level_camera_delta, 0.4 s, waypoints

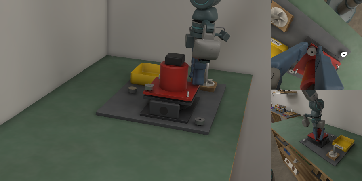R 198 398 1136, 0 100 0, 1 0 -100, 28. Camera 488, 1 36 93, 100 -4 0

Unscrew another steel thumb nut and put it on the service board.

R508500509500402500472
